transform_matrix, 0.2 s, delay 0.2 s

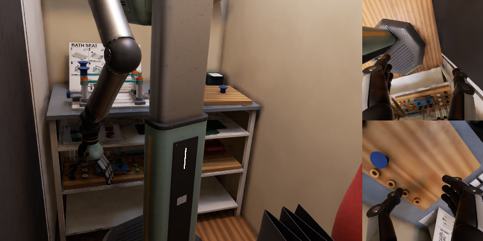R 432 -474 972, 0 -1 -100, -36 93 -1, 83, tips 0 -51 145, 23 49 147, 0 50 147, -23 49 147. L 75 250 670, 0 2 -100, 66 75 2, 126, tips 0 76 145, 23 -74 147, 0 -74 147, -23 -74 147. Base. Camera -900 644 1301, 71 -61 -35, -63 -78 6
right matrix: -0.934 -0.358 -0.004 0.432 -0.358 0.934 -0.009 -0.474 0.007 -0.007 -1.000 0.972; gripper: 0.083; thumb: 0.000 -0.051 0.145; index: 0.023 0.049 0.147; middle: 0.000 0.050 0.147; ring: -0.023 0.049 0.147
left matrix: -0.748 0.664 -0.003 0.075 0.664 0.748 0.024 0.250 0.018 0.016 -1.000 0.670; gripper: 0.126; thumb: 0.000 0.076 0.145; index: 0.023 -0.074 0.147; middle: 0.000 -0.074 0.147; ring: -0.023 -0.074 0.147
base: 0.000 0.000 0.000

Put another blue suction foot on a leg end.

right matrix: -0.936 -0.351 -0.005 0.428 -0.351 0.936 -0.007 -0.561 0.007 -0.005 -1.000 0.934; thumb: 0.000 -0.052 0.145
